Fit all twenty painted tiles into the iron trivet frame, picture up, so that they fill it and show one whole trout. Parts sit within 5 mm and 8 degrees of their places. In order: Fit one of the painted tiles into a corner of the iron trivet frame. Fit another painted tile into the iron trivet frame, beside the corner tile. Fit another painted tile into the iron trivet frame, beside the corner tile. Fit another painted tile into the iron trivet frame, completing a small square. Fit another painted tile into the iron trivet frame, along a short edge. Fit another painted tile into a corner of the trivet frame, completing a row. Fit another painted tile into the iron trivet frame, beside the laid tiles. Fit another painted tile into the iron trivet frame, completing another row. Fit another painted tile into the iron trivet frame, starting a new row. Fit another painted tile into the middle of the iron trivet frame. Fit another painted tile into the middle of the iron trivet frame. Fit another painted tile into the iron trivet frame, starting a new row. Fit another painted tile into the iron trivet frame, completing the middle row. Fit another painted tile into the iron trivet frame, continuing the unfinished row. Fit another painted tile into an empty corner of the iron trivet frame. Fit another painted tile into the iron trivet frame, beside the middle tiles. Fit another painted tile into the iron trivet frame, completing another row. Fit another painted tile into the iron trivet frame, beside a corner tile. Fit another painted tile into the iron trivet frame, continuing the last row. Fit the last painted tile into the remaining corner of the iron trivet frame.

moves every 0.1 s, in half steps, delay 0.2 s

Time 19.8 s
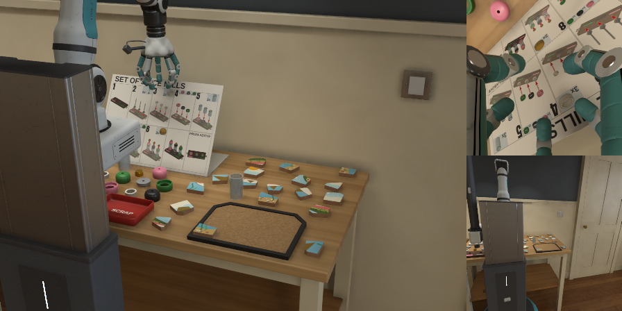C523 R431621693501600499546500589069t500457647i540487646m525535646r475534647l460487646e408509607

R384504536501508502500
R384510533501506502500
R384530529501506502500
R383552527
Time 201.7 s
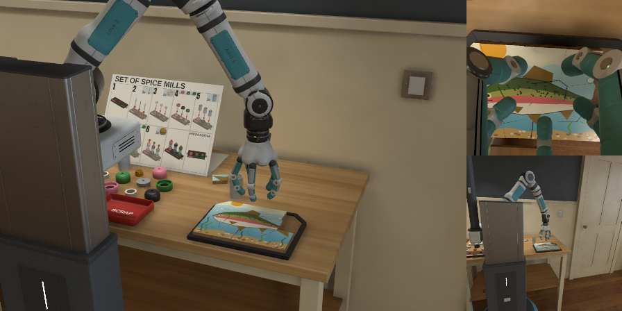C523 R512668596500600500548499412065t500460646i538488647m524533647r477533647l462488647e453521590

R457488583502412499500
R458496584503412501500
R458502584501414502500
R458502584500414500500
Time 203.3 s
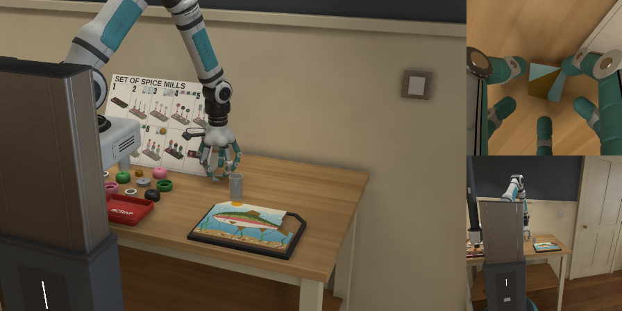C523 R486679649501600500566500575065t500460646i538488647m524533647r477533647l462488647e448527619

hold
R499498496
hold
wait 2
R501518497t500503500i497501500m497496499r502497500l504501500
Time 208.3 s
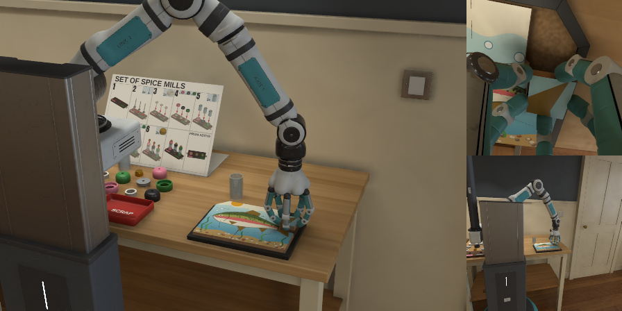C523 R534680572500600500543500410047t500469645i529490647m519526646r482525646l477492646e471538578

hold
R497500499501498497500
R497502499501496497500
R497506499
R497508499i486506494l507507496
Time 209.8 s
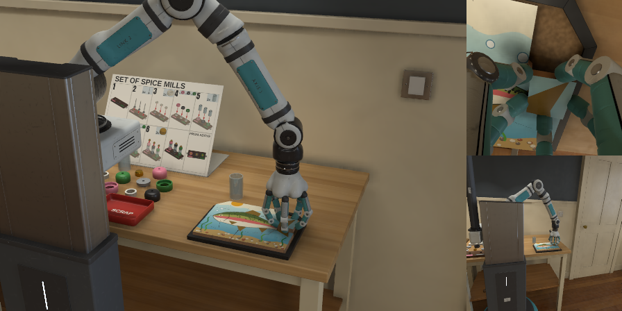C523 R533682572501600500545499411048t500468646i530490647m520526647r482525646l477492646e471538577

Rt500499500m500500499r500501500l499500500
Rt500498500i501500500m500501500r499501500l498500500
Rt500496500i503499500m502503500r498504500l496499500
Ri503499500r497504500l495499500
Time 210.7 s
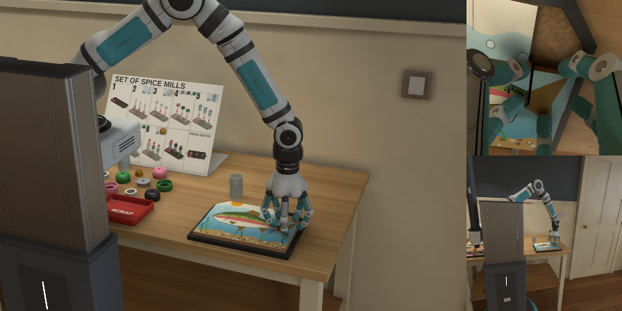C523 R533682572501600500545499411057t500465646i535488647m522530647r478530646l472491646e471538577

R498486501t500497500i503499499m501502500r498503500l497499500
R495470503500498500500t500495501i505499499m502503500r497505500l491497500
R480458516500490500500t500494501m502503500r498503500l490497500
R463454535500478500500
R441454559500466500500
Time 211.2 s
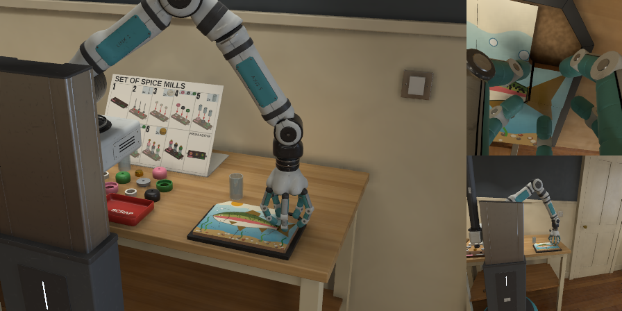C523 R532678572501600500546499411063t500462646i538488646m523532647r476533646l467489646e467534578

R422456577500454500500m500501500
R412458587500450500500
R410460588500448500500
R410460588500448500500
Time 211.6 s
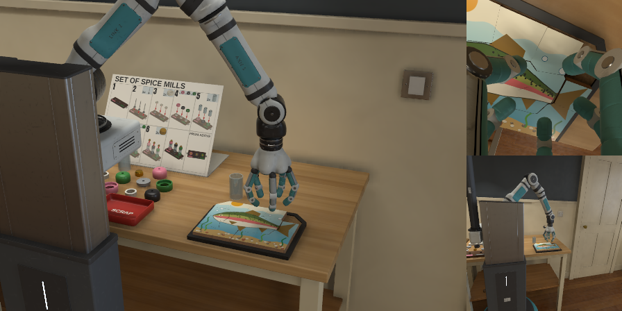C523 R518668586502600500570499428066t500459646i540487646m524533647r476534646l461488646e454522586

R410460588499448503500
R410460588499446503500
R410462588501448502500
R411462590501450502500
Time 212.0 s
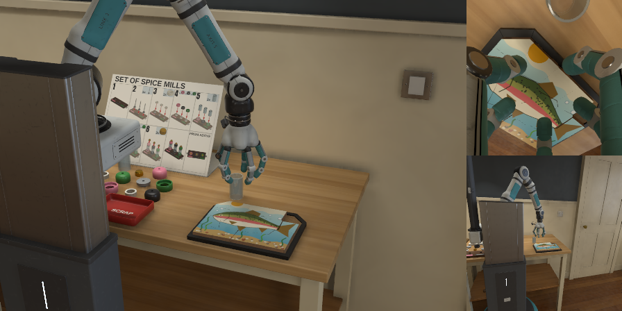C523 R498659606502600499592498462066t500459646i540487646m524533647r476534646l461488646e437513593

R411460590501452502500
R411460590501454502500
R411460590501456502500
R411462590499458503500
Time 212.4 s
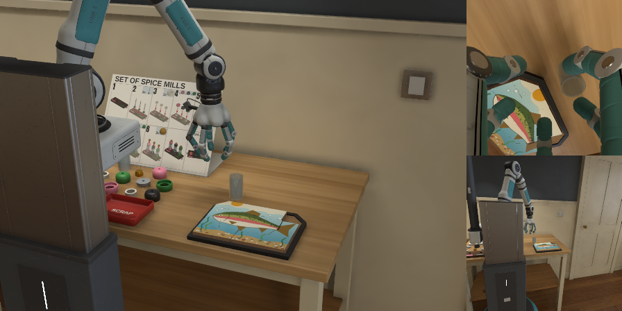C523 R478651626502600500600498499066t500459646i540487646m524533647r476534646l461488646e421508595

R411462590499458503500
R413460589501458502500
R414460590502458503500
R412462591502464503500
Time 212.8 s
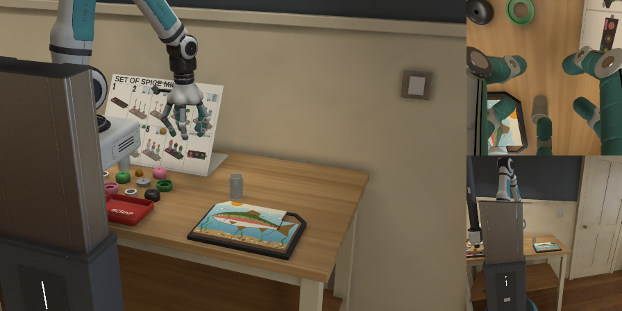C523 R458643646502600499595498532066t500459646i540487646m524533647r476534646l461488646e410506593

R412462591501470502500
R413462589501476502500
R413462589501482504500
R412462591501486504500
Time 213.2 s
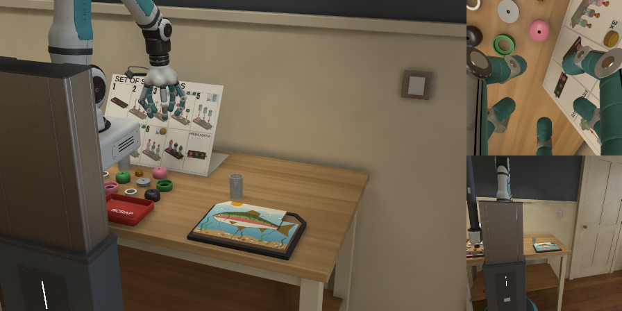C523 R438634666502600500583498556066t500459646i540487646m524533647r476534646l461488646e407506595

R412462591501488502500
R412462591501492502500
R412464591
R414464590
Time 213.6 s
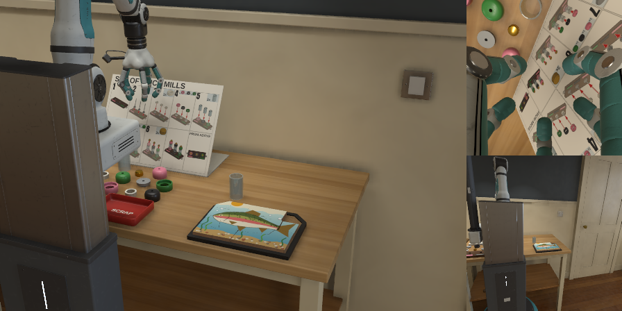C523 R418626686502600500577499564066t500459646i540487646m524533647r476534646l461488646e405507603

R413464589
R414470588
R413480586
R413490586
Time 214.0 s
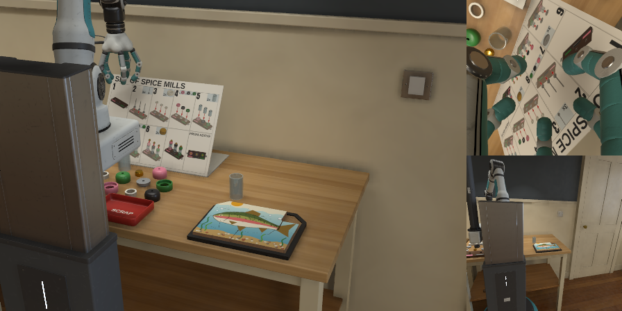C523 R398619706501600499576499565066t500459646i540487646m524533647r476534646l461488646e400512617

R415502585
R425536575
R438572562
R463588538
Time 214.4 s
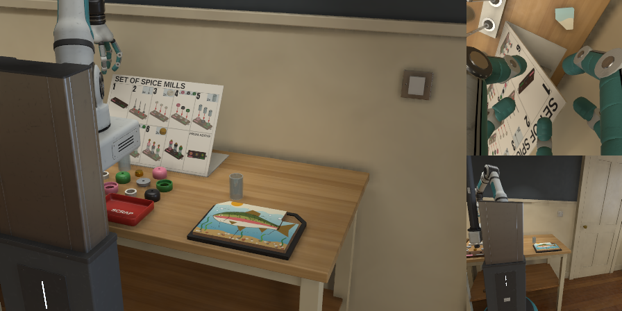C523 R381617723501600499576500565066t500459646i540487646m524533647r476534646l461488646e395518629

R484588516
R497586502
R502588496
R502588496
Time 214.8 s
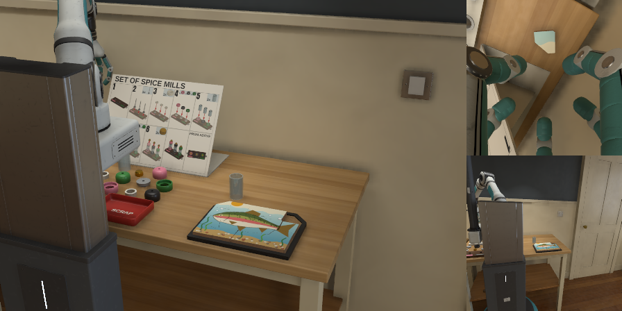C523 R371635733501600499576500565066t500459646i540487646m524533647r476534646l461488646e390529643

R502588496
R502588496
R502586496
R502582499
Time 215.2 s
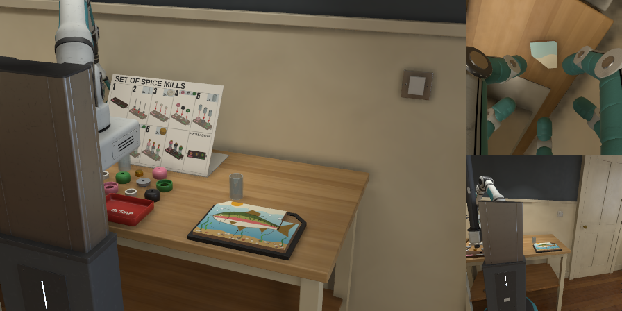C523 R371658733501600499576500565066t500459646i540487646m524533647r476534646l461488646e388539651

R502576499
R502558496
R502534496
R501512497
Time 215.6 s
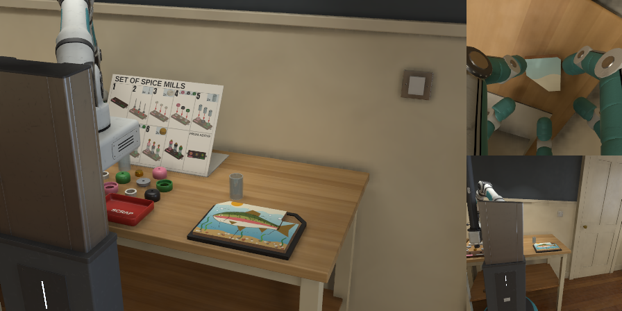C523 R371675733501600499576500565066t500459646i540487646m524533647r476534646l461488646e387546657

hold
R501498497
hold
hold
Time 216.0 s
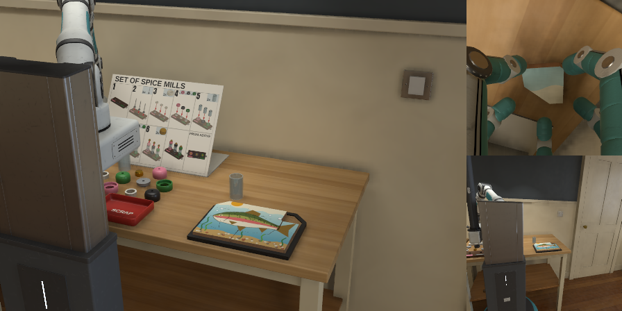C523 R371680733501600500576500565066t500459646i540487646m524533647r476534646l461488646e387549658

hold
R502496496
R504496495
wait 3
R501516497t500503500i497501500m498497500r502497500l503501500
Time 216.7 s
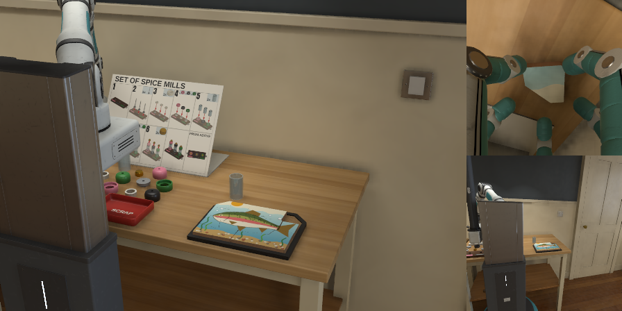C523 R372679733501600500576500565066t500459646i540487646m524533647r476534646l461488646e387548658

R502534496t500505500i496501500m497496500r503496500l504501500
R501534497i496501500m497496500
R501524497t500505500i496501500m497496500r503496500l504501500
R501512497t500505500i496501500m497496500r503496500l504501500
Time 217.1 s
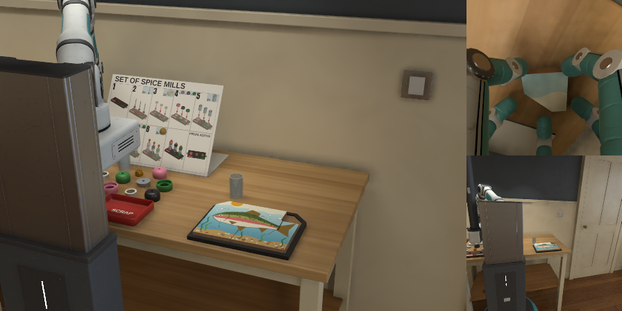C523 R372684733501600500576500565059t500463646i537488646m522531647r478531646l464488646e387551659

Rt500505500i496501500m497496500r503496500l504501500
Rt500505500i496501500m497495500r499500500l504501500
Rt500505500i501500500m500500499r500501500l504501500
Rt500499500m500500499l504501500
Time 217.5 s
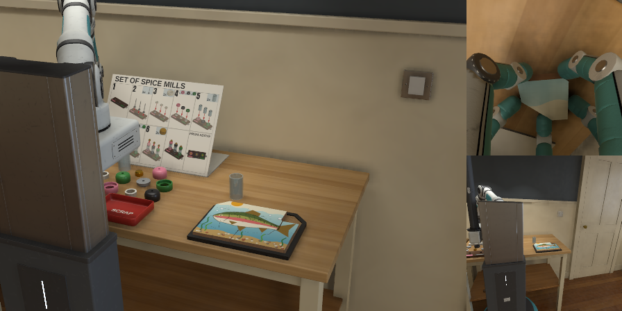C523 R372687733501600500576500565050t500469647i533489647m519527647r479528647l469490646e386553661

Rt500502499i498501499m497496498r502498499l501500499
Rt500505498i492503498m494491497r505493497l505502498
Rt500509497i488504496m491488495r507490496l509503496
R501496497t500509497i488505496m491488495r508490496l511504496
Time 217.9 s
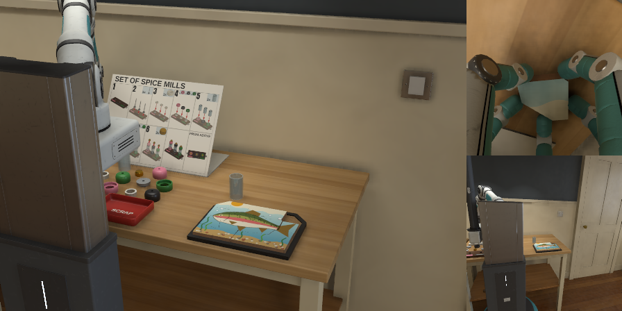C523 R372687733501600500576500565049t500470647i532489646m519526646r479528646l470490646e386553661

Rl512504495
Rr509491496
Rt500508497l512503495
Rm491489495
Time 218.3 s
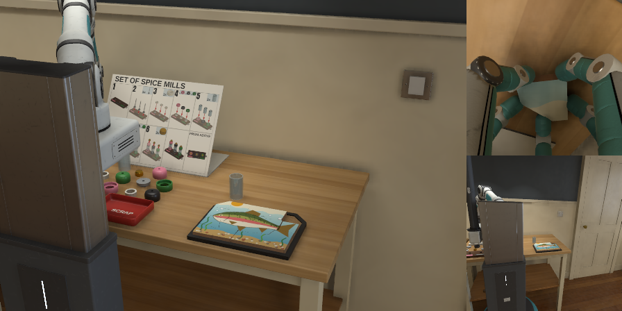C523 R372687733501600500576500565046t500471646i531489646m519525646r480526646l470491646e386553661

hold
R503494498
R502484496
R501470497m490490495r509492496l512502496
R499444498
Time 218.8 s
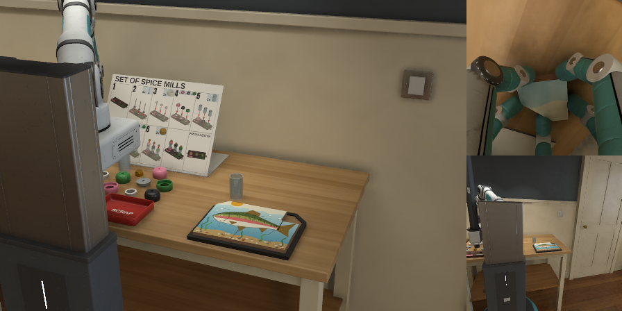C523 R372686732501600500576500565046t500472646i531489646m519525647r480526646l470491646e387552660

R501422497
R502410499
R503410498
R502408499
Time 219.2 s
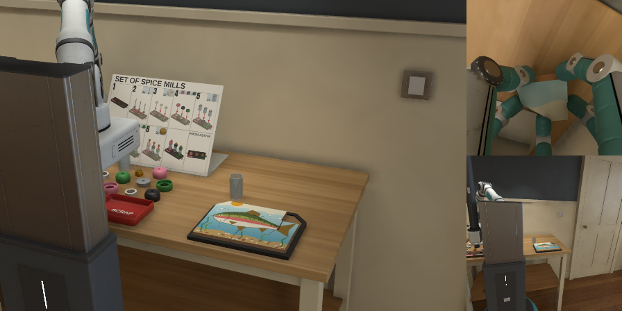C523 R372673732501600500576499565046t500472646i531489646m519525647r480526646l470491646e387546656

R501408497
R501408497
R501410497
R501408497i490506496m489490495r510492496
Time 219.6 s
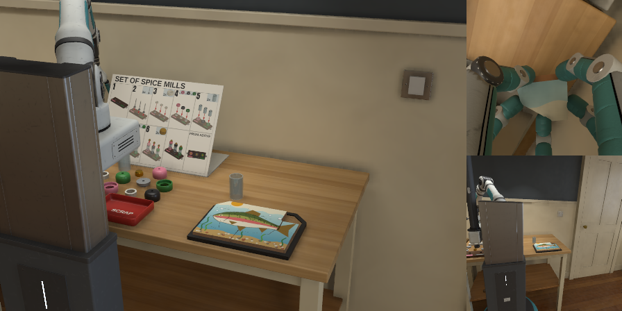C523 R372651733501600500576499565046t500472646i531489646m519525647r480526646l470491646e389534647

R504408495
R516408484500494500500
R533410467500488500500
R559416445500482500500
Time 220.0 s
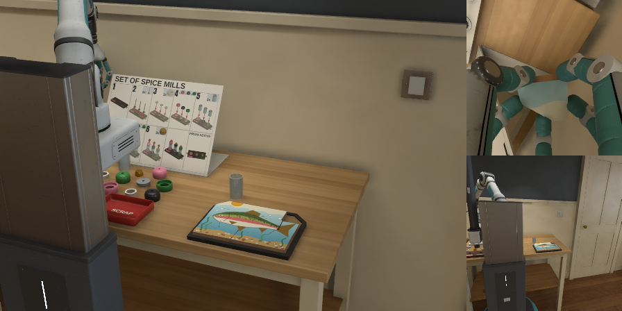C523 R373631731501600500575499566046t500472646i531490646m518526647r480527647l470491646e391526639

R580428426498474501500
R591456416498470501500
R594488414499468498500
R594512414499468498500t500507497m490490495r511492495l512501495
